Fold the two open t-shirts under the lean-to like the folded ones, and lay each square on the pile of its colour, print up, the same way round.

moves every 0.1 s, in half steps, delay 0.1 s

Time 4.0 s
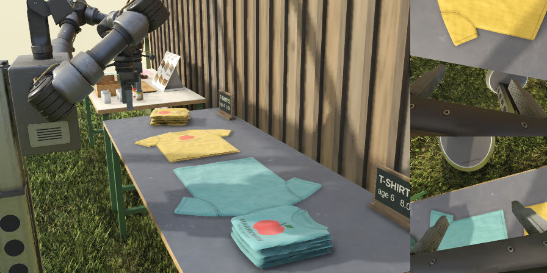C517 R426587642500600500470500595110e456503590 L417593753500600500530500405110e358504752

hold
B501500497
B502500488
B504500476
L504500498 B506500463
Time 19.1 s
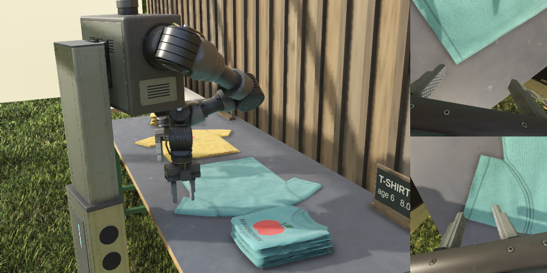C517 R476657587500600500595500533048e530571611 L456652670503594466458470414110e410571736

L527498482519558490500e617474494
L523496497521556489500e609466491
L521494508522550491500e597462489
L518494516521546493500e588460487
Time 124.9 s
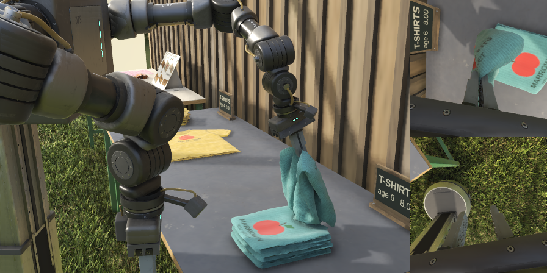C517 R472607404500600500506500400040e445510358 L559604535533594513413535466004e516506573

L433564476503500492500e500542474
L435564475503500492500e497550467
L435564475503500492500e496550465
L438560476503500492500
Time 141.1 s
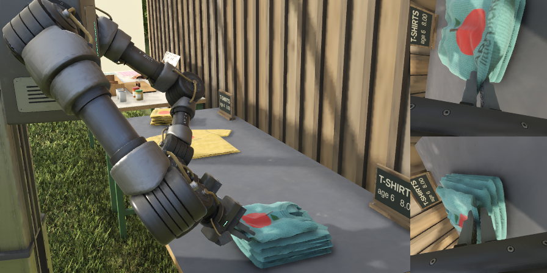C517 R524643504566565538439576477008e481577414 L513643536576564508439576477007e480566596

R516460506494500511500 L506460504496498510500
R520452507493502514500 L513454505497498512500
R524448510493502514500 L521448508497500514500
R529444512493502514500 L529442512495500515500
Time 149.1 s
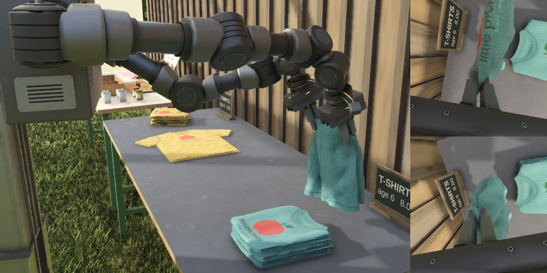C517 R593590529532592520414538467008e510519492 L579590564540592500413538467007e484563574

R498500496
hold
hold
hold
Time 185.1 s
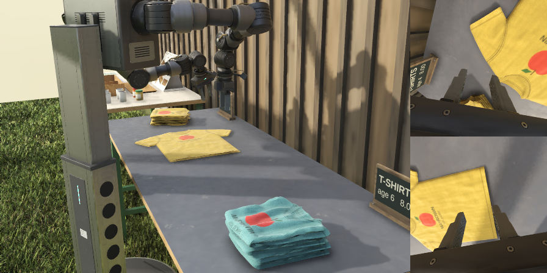C517 R517613731498600507533507406046e548515681 L501615814523592533419536454041e416578774

L588444493556578500500e505472537
L587450480561584505500e504468544
L582462467562588508500
L574480455559590512500
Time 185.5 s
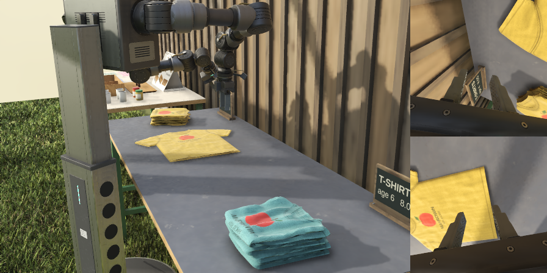C517 R517613731498600507533507406046e548515681 L517605813542577547410542511041e417573780

L565496444556592513500e505452548
L553516436547592515500e508444549
L535534435536590517500e514434548
L512550441523582523500e518428542
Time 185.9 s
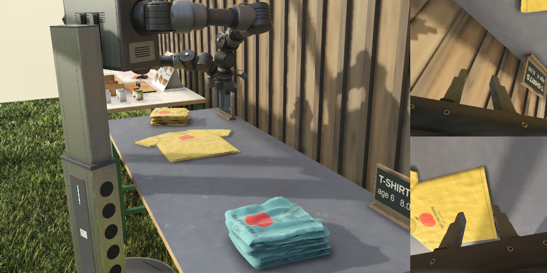C517 R517613731498600507533507406046e548515681 L532605801567564538443513581041e420560792

L485558459510570528500e520426537
L458560483498556536500e522422532
L434556508492544543500e521420528
L415542534489530546500e519420524
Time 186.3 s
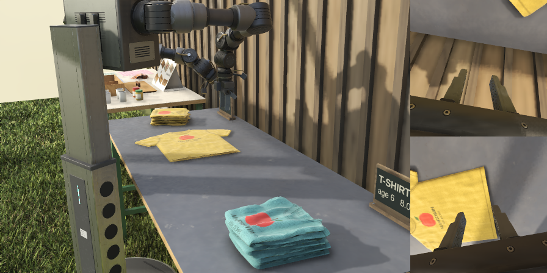C517 R517613731498600507533507406046e548515681 L529615793566574513481500598041e423549797

L402528550487518547500e516422522
L395510564487506547500e517426519
L397496570489498546500e513434510
L402482570491492541500e509440511
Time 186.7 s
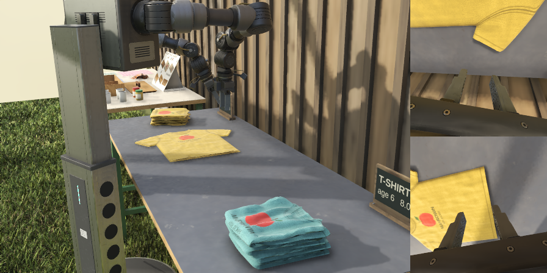C517 R517613731498600507533507406046e548515681 L508622805537593498495504600041e426530803

L410472564491486536500e506444508
L422468557494484531500e509454505
L437466546496486526500e509462501
L452470536495488519500e506470499
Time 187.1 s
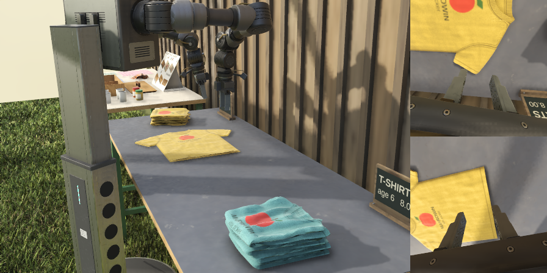C517 R517613731498600507533507406046e548515681 L492617816517598495486507599041e426522805

L466478523497490514500
L480486515499492509500
hold
hold
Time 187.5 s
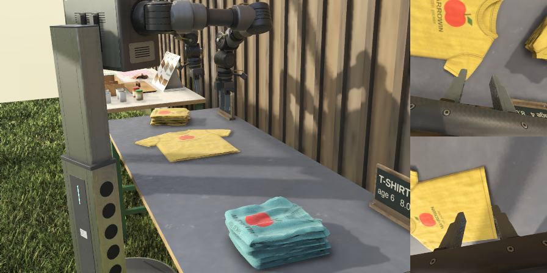C517 R517613731498600507533507406046e548515681 L485613822507600494479507597041e427518805

hold
R500502500 L499504498
R500512500e500512500 L499512498e500512500
R500526500e500526500 L500526500e500524500
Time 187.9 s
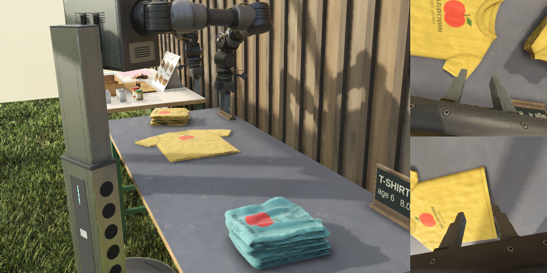C517 R517613731498600507533507406046e548515681 L484613822507600495478507597041e427518804

R500540500e500542500 L500540500e500540500
R500550500e500548500 L500550500e500548500
R500556500e500552500 L501556502e501552497
R500554500e500552500 L498556501e501554497
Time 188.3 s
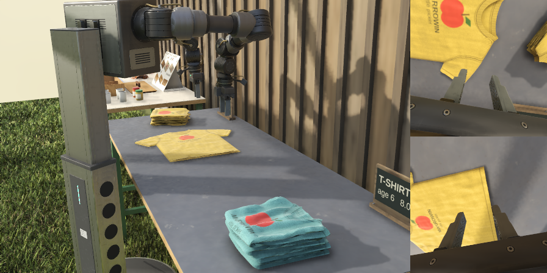C517 R517622731498600507533507406046e548525681 L484622822506600495478507597041e427528804

R500544500e500546500 L500544500e500546500
R500538500e500540500 L501538497e498540501
R499544498e500544500 L499544498e500544500
R500542500e500542500 L500542500e500542500
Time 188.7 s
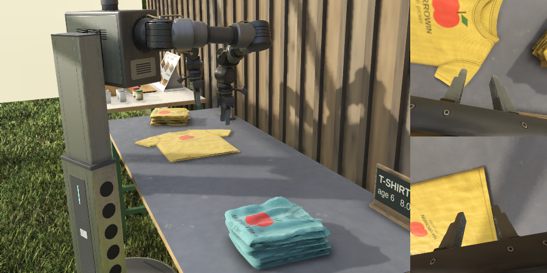C517 R517630731498600507533507406046e547532681 L484630822507600495478507597041e427535804

R500544500e500544500 L500542500e500544500
R500542500e500542500 L500542500e500542500
R500540500e500540500 L500542500e500540500
R500540500e500542500 L500542500e500542500
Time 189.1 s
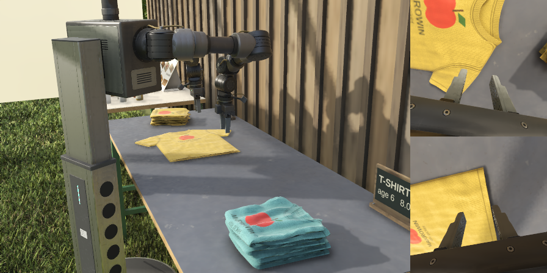C517 R517641731498600507533507406046e547543681 L484640822506600495478507597041e427546804

R498542501e500544500 L499542498e498544501
R500534500e502538499 L500534500e497538503
R500522500e501526497 L500522500e497524503
hold
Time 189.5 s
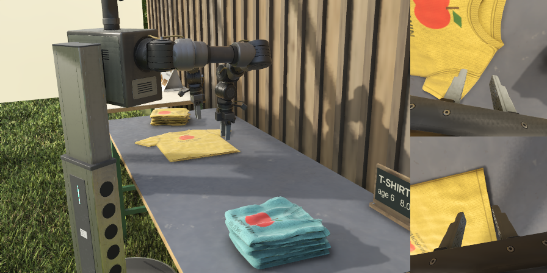C517 R517648731498600507533507406046e548550681 L484648822507600495478507597041e427552804

hold
hold
hold
hold
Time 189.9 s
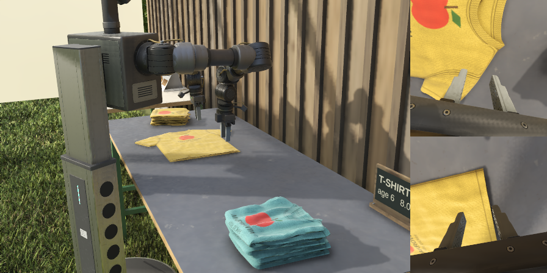C517 R517649731498600507533507406046e548551681 L484648822507600495478507597041e427553805

R501524502 L501524502500502500503
R502546504 L498544501498502501504
R502554504 L498554501499502503500
R502546504 L499548503
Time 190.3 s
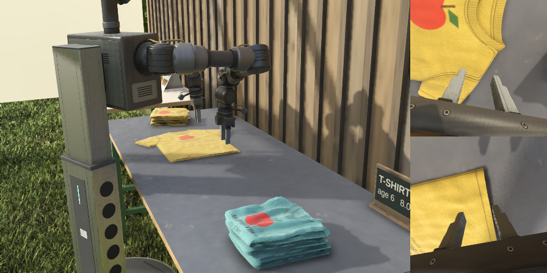C517 R517655731498600506533507406046e547556682 L484654822506600494479507597045e429559802

R499538503 L500540500501502502500
R500532500 L500530500500502500500
R498524501 L500524500
R500518500 L498520501
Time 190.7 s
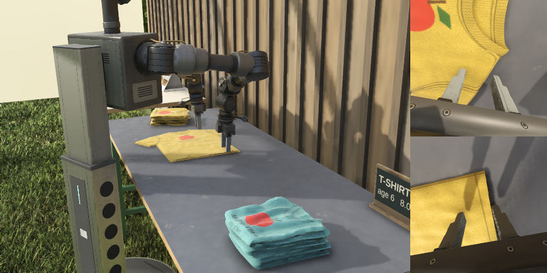C517 R517661732498600506533507406046e546560683 L484661822505600494480507598045e432564798

R501512502 L500516500
R500510500500500500493 L500510500500500500495
R499508503 L500504496
R497508508501500502486 L501502493500500500488
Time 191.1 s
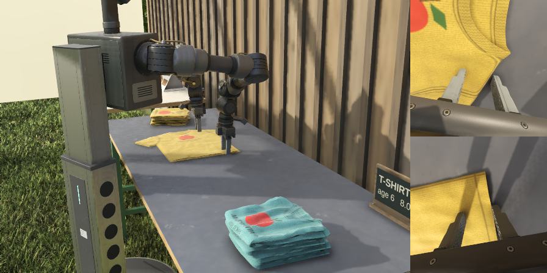C517 R517664732498600506533507406047e545562683 L484665822505600494480507598045e432567796

R496506510 L503502492
R496506510500500500493 L503502492500500500493
R497506508500500500500 L503502492
R497506508500500500493 L501502493500500500494
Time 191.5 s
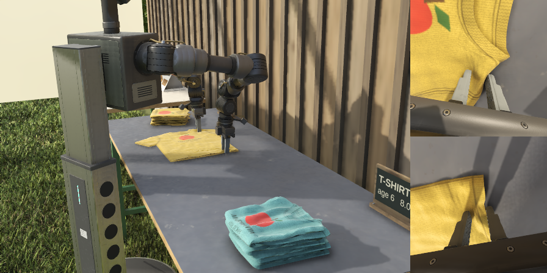C517 R517664734498600506533506406026e545563685 L484665820505600494480507598026e432567797

R497506508 L501502493
R495506509501500502493 L503502492500500500493
R497506508 L503502492
R497504508500500500495 L501502493500500500495
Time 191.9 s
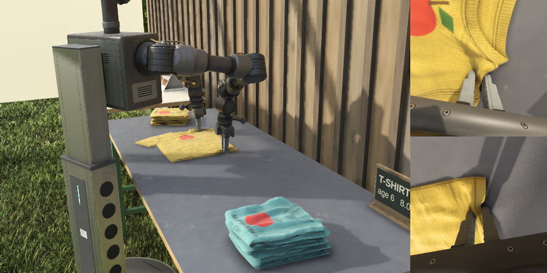C517 R516664735497600506533507406013e544563686 L485665819505600494480507598013e432566797

R498506510 L501502493
R497504508 L500502496
L501502497
hold
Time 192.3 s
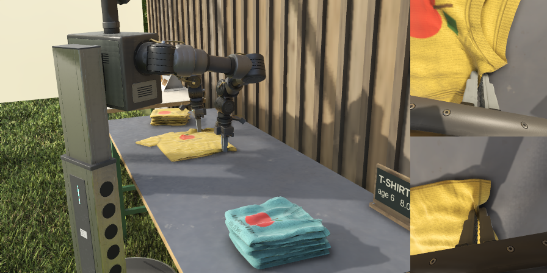C517 R516664736498600506533506406006e543563687 L485665818505600494480507598006e432566798

R501504502501500502495 L502502499500500500495
hold
hold
hold
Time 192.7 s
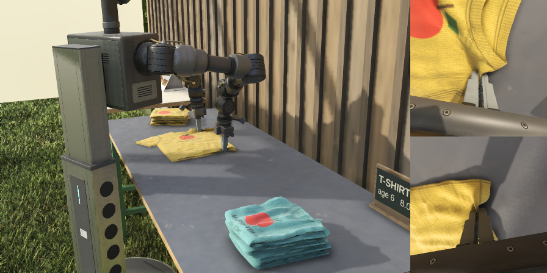C517 R515664737497600506533507406004e543563687 L485665817505600494480507598004e432566798

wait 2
R499492498 L497490499
R497478499e504476500 L496476500500498500500
R497466499500498500500e504472500 L494464501
R497460499e504470500 L490460498500498500500
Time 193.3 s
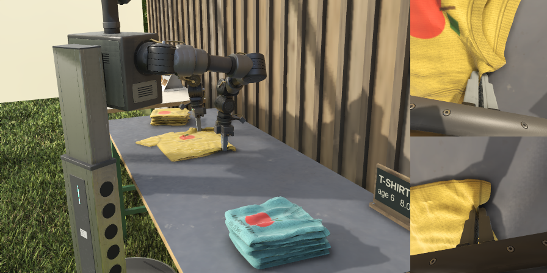C517 R515663736497600506533507406004e544561687 L485663817505600494480507598004e430563800

R499456498500498500500 L490454498
R502454499500498500500 L488454498502498499500
R503450501499494498500 L488450498501494497500
R504446505501490497500 L487446499501488497500
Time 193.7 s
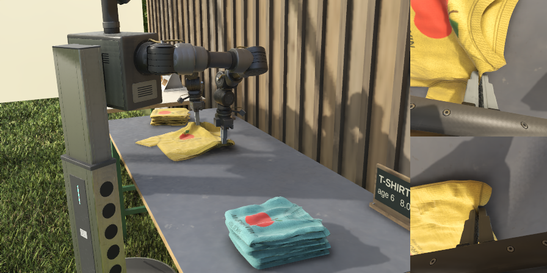C517 R515654736497600507535507407004e545555686 L483654817506600495479506597004e426556805

R506440508503488497500 L483438501501486497500
R510434513503488497500 L480434500501488497500
R516428517501488497500 L480430498501488497500
R519428518501488497500 L478428500501488497500
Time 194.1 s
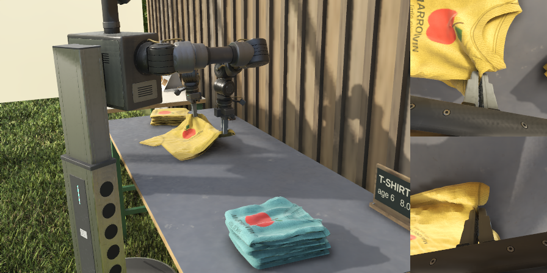C517 R517640738499600508543508410004e546544686 L479640817509600497470506595004e416545813

R522428521500486496500 L479426502501488497500
R521426524502486495500e493442503 L481426502503486497500
R522424526503488497500e492442501 L481426502503486497500
R522426526503488497500 L482428503501488497500
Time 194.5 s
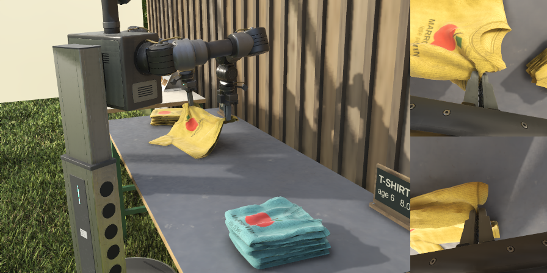C517 R521627742501600509550507414004e545535686 L476626817511599499462505592004e410538817

R525430528501488497500 L487428505500488496500
R526434530500486496500 L492432508501486497500e482446499
R524438531503486497500e484452504 L495438509503486497500e487444495
R527438532505486496500e480440504 L498438510505484496500
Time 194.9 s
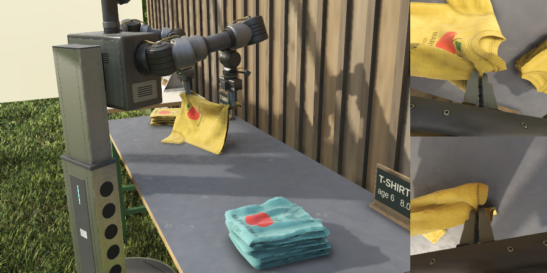C517 R526610749502599510559507420004e543523686 L473610818514599502453505588004e404525818

R527440534507486495500e480446504 L498440510505484496500
R528438540507484495500 L498438512505484496500e490456491
R530442544505484496500 L497442514506482498500e492448486
R531444548505484496500 L500444515506482498500e492452486
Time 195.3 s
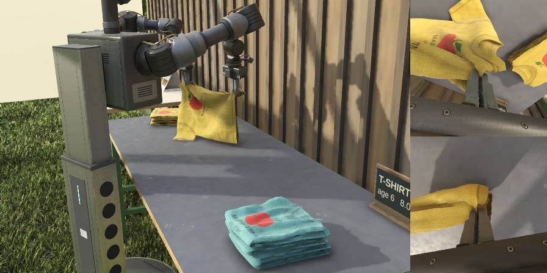C517 R532598756504599515567508426004e538513688 L472598821517598507443504582004e401516816

R533444551505484496500 L500444515505484496500e494454485
R534446555507484495500 L500444515505484496500e493454483
R535446557506484493500 L501446517505484496500e495458483
R536446559506484493500 L503448516505482496500e497466484
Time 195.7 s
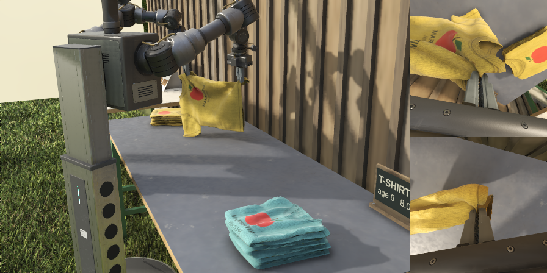C517 R538588765504598518574509434004e534509692 L472588824518598512435503576004e400509814

R539448562505484496500 L504448520505482496500e500470485
R541450565505486496500 L506448519505484496500e500466480
R542452567505486496500 L507450521505484496500e505462476
R537456562505486496500 L507454521505484496500e508468477
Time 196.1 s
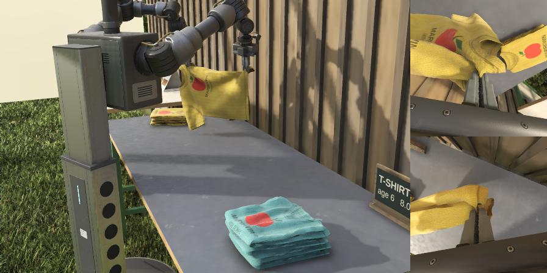C517 R547576780505597522582508444004e521507707 L474576828519596518426503567004e400500809

R524468542505490496500 L505468513
R510486519 L502488506502496499500
hold
hold
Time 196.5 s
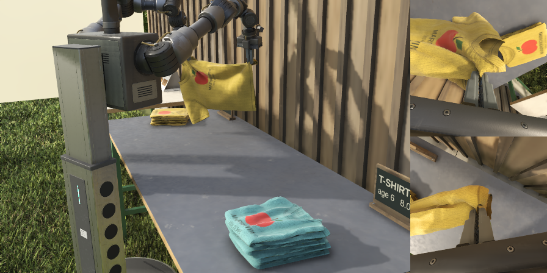C517 R551571787506597524586508449004e515509714 L474571830520596520422503562004e400498807

hold
hold
hold
L498502501
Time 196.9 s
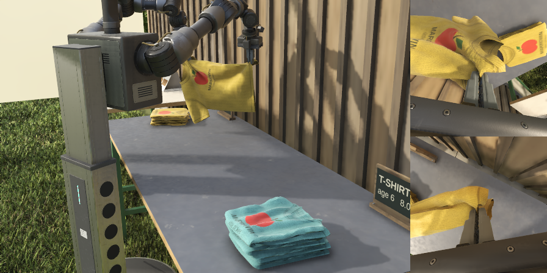C517 R551571787506597525585508449004e515509714 L475571830520596521422503562004e400498807

hold
hold
hold
hold
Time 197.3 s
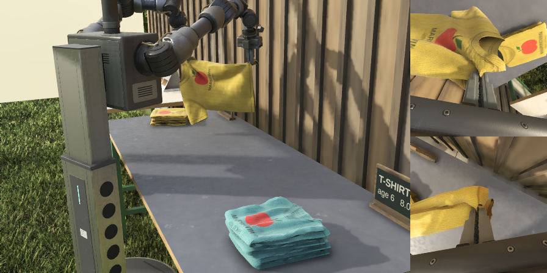C517 R551571787506597525585508449004e515509714 L474571830520596521422503562004e400498808

hold
hold
hold
hold
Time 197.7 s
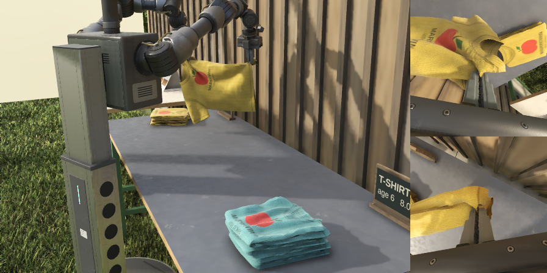C517 R551571787506597525585508449004e515509714 L474571830520596521422503562004e400498808

hold
hold
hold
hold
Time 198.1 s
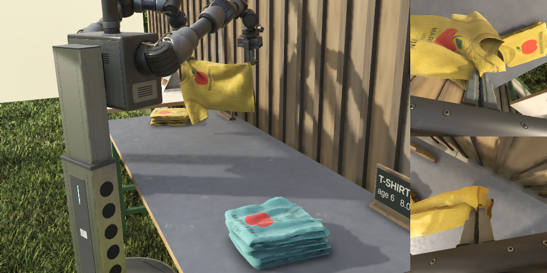C517 R551571787506597525585508449004e515509714 L474571830520596521422503562004e400498807

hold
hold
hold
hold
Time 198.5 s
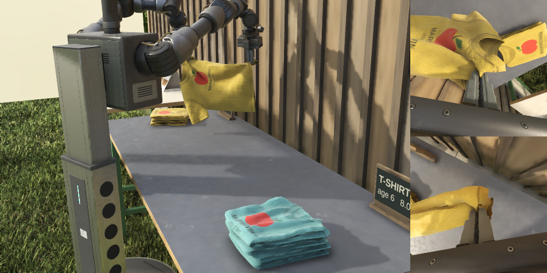C517 R551571787506597525585508449004e515509714 L474571830520596521422503562004e400498807

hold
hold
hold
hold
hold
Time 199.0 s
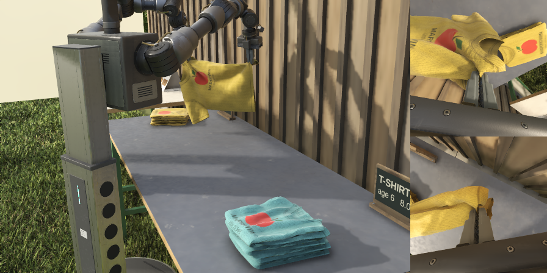C517 R551571787506597525585508449004e515509714 L474571830520596521422503562004e400498807

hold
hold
R507502512505500496500 L505502513506498498500
R514506522510500493500 L511506526510498493500
R517512525514500492500 L512510529514498492500
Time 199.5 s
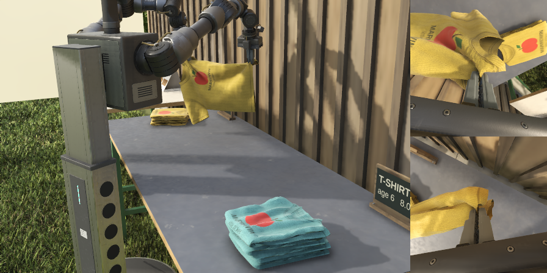C517 R552571789508596528586508449004e516510714 L475571833521595524421502562004e401499808

R516516522514500492500 L510514524516500491500
R511518515514500492500 L508518514516500491500
R505518507515502494500 L503520507512498493500
R499522498 L497522499
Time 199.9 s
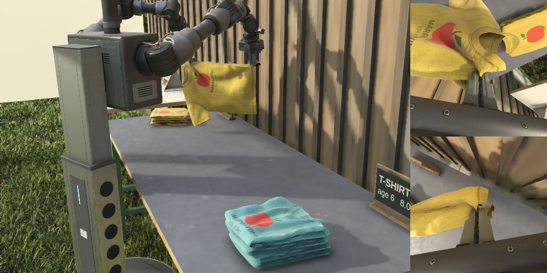C517 R555575792513593535586508449004e520511710 L477575836526591532421500562004e399500809

R493528490500500500500 L493528490500500500500
R490536481494498502500e519520490 L490536482496502502500
R485542476493498503500e523520484 L485544476493500505500
R483546470493500505500 L483546470493500505500
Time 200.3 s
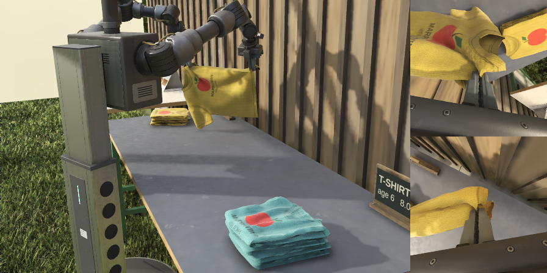C517 R553582789512593535586508449004e527514705 L475582833526591532421501562004e399504812

R481548465495500504500 L483546464493500505500
R479548461493498503500 L480548463493500503500
R479546461493498503500 L477548462493500503500
R476548458492500506500 L474550459493500503500
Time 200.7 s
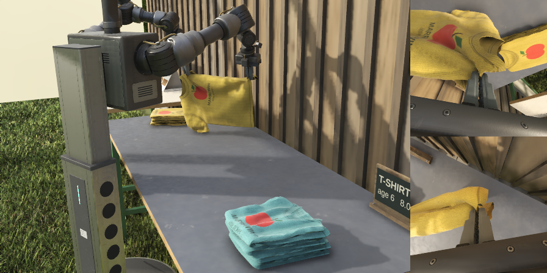C517 R549592782510595531586508449004e533518700 L471592826523593527421501562004e398508815

R472550455493500505500 L472550455493500505500
R472552449493498503500 L473552451492500506500e501516506
R472554444491498504500 L471552447492500506500
R472554444492500506500 L470552445491500504500
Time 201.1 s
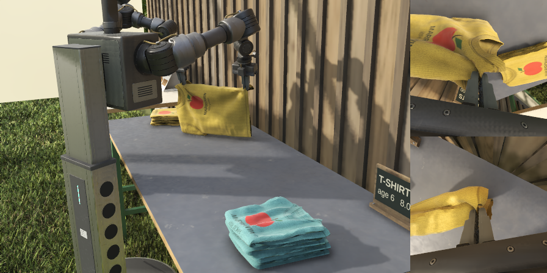C517 R543603772507596526586507449004e538522694 L466603816520595522422502562004e398512816

R469552448493500505500 L471554447493502503500
R470554450493498505500 L470556450493502503500
R469558448491498504500 L469558448493500505500
R470560445491500504500 L469558448492500506500
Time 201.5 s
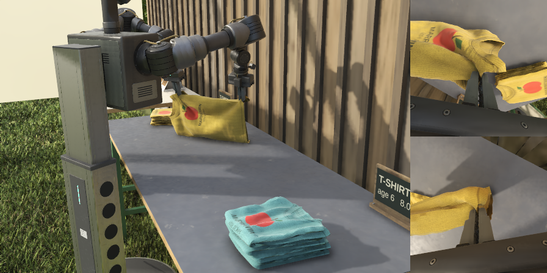C517 R537614761504598521586508449004e542528689 L460614805518597517422503562004e400519818

R469560443492500506500e513524484 L470562445492500506500
R469560443493498505500e514526481 L469562443491500504500
R470560445493498503500 L469562443493500503500
R468560446493500503500 L468560446493500503500
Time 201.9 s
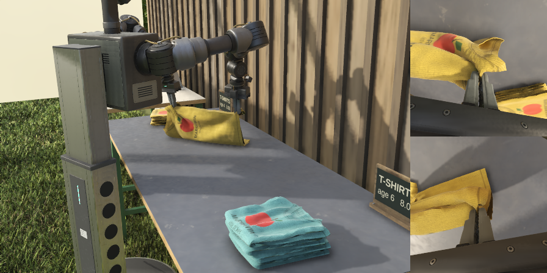C517 R531627750501599516586507449004e545533685 L453627794515598512422504562004e403528819

R468560446492500506500 L468560446493500505500e523542497
R470560445493498505500 L469558448493500505500e524542494
R470560445493498505500 L470560445493502503500e522548495
R470558445494500502500 L470558445493502503500
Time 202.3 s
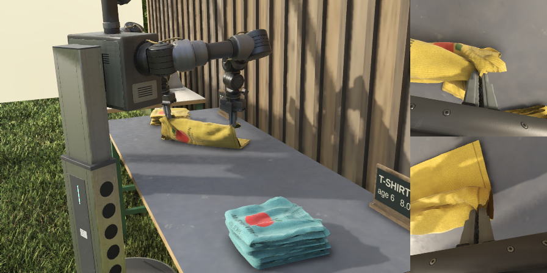C517 R525640739498599511586508449004e547541682 L447640783512599507422505563004e407537818

R471556447494500502500 L469558448494500502500
R472554449494500502500 L471554452494500502500
R473548453493500505500 L473548453494500502500
R475544456 L477544456494500502500
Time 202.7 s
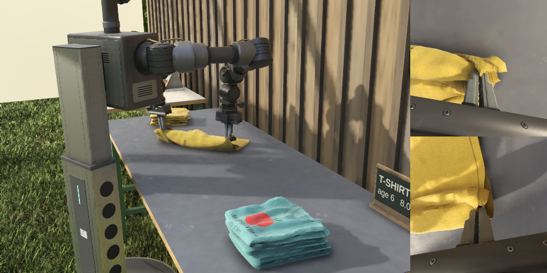C517 R520649730496600507585507448004e548547680 L442649774510599503422506563004e410546817

R477540460494498502500 L478540459494500502500
R478534464 L480534463495500504500
R481528465496500502500 L479528466
R482520468 L482520468498500501500
